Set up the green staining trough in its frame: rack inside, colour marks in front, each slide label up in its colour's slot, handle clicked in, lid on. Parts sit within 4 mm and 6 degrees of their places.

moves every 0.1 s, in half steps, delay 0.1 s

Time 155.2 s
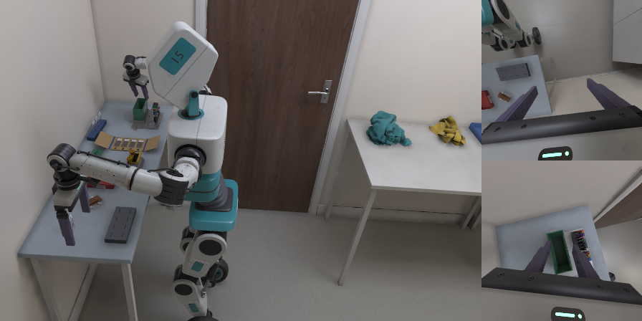C537 R383785757508592538592507461045e452719723 L395743469500600500498500400128e468690461

R512494480492530506500
R514494479491532508500
R517496478491534510500
R517498478491534508500
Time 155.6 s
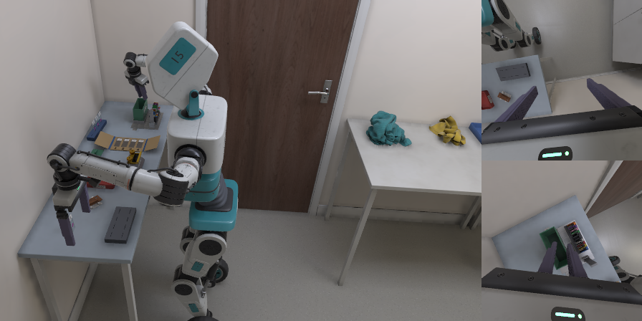C537 R386783752511595530580510441026e453720723 L395743469500600500498500400128e468690461

R515498477491534508500
R515500475491534508500
R515500477491534510500
R515500477491532510500
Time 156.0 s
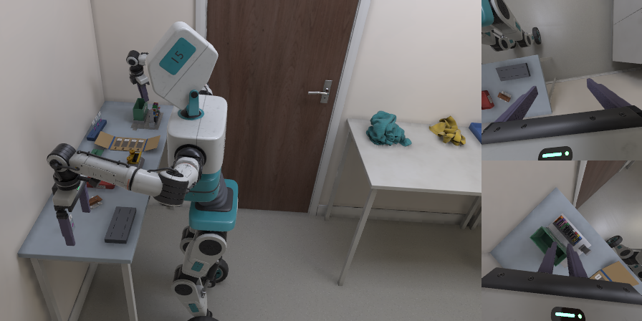C537 R390783747511597521561510421026e457721725 L395743469500600500498500400128e468690461

R515500475490532507500
R513500475490534507500
R513502477491534510500
R515502477491534510500
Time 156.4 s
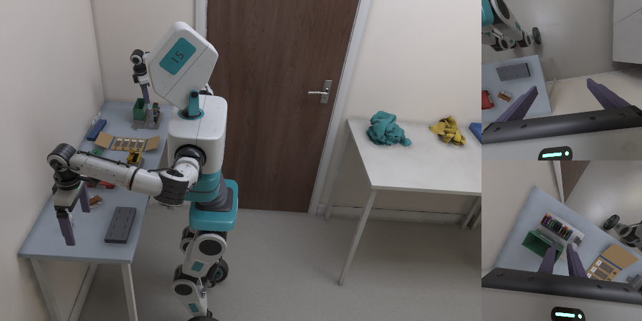C537 R393783742508599511537507408026e461722726 L395743469500600500498500400128e468690461

R515502477491534510500
R513502477491534508500
R515504477492530506500
R515506475492524506500
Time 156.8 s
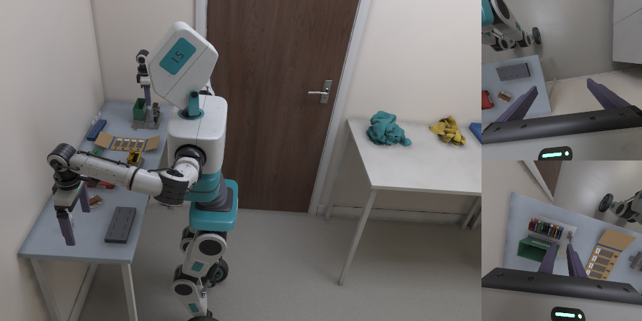C537 R396783737503600505515504401026e468725727 L395743469500600500498500400128e468690461

R517512478495514505500
R516514482
R508510488
hold
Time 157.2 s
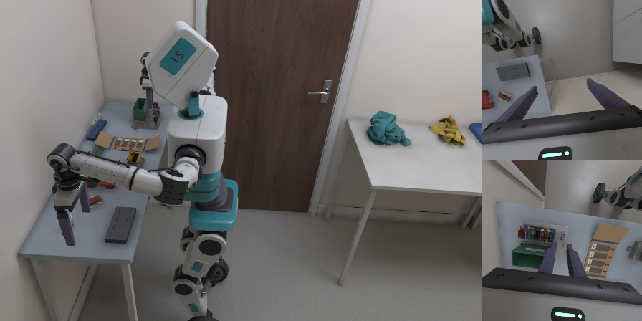C537 R399786732500600500499500400026e474727727 L395743469500600500498500400128e468690461

hold
hold
hold
R502512501
R502526501
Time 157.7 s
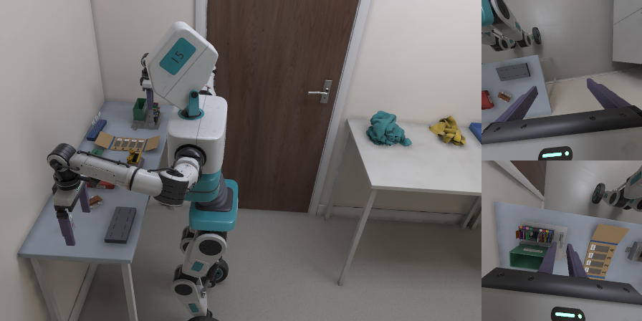C537 R400786731500600500500500400026e474727727 L395743469500600500498500400128e468690461

R502536501
R500540500
R500536500
R500524500
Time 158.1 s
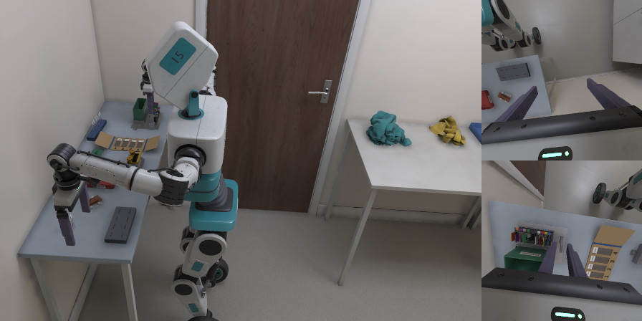C537 R400793731500600500500500400026e475728727 L395743469500600500498500400128e468690461

hold
R500502500
R499500502500500500474
hold
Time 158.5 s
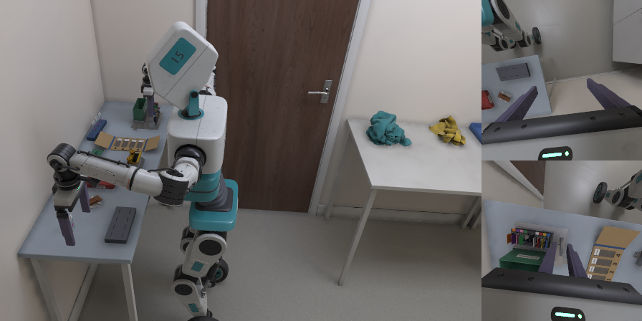C537 R400797731500600500500500400026e475728727 L395743469500600500498500400128e468690461

R500500500
hold
hold
hold
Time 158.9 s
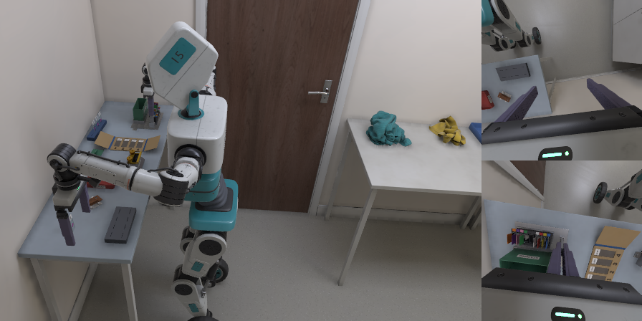C537 R400797731500600500500500400005e475728727 L395743469500600500498500400128e468690461

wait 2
R500482500
R500464500
R500450500
R501440502
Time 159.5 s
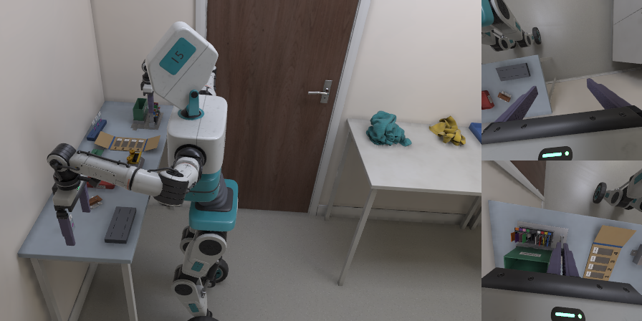C537 R400791731500600500500500400005e475728727 L395743469500600500498500400128e468690461

R499428512
R500422523501502498500
R501438542
R499460560
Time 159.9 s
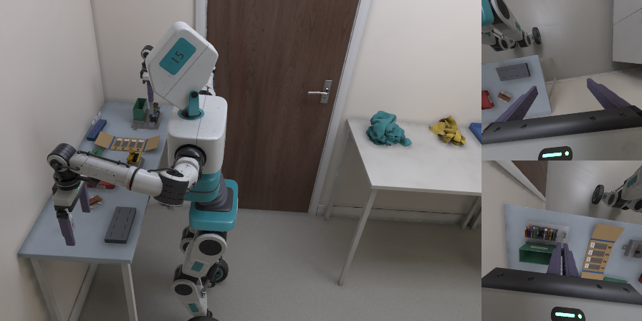C537 R400775735500600500499500400005e473726727 L395743469500600500498500400128e468690461

R499484575
R500502579
R499514560
R500518535
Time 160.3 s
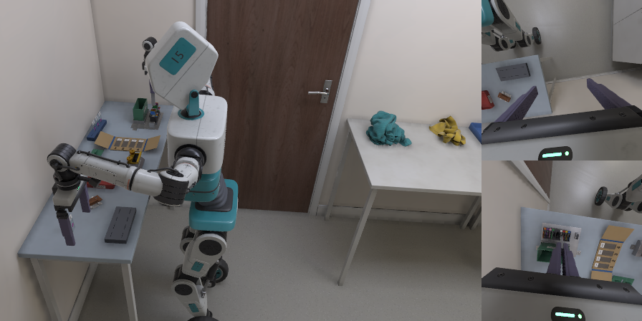C537 R400773751501600499499499400005e468724727 L395743469500600500498500400128e468690461

R499512516
hold
hold
hold
hold
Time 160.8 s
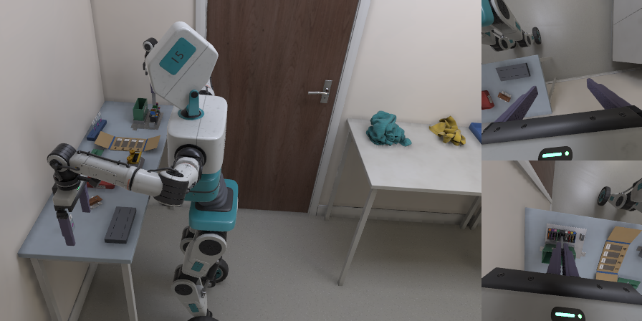C537 R400775754501600500499500400005e467724727 L395743469500600500498500400128e468690461

R500518500
R499534502501500498500
R498542501
R498544499
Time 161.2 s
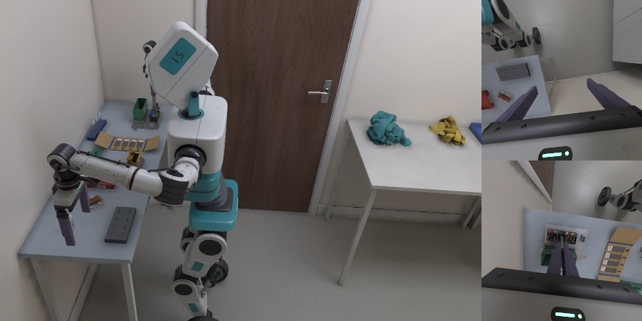C537 R400780754502600500499500400005e467725727 L395743469500600500498500400128e468690461

R500538500
R500530500
R500528500
R500528500
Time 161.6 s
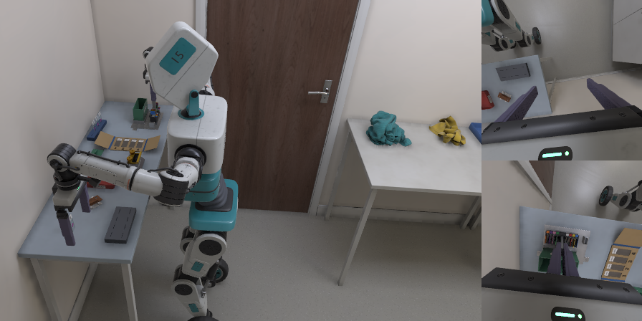C537 R400788754502600500499500400005e468726727 L395743469500600500498500400128e468690461

R502524501
R502520501
R501520502
R499526502
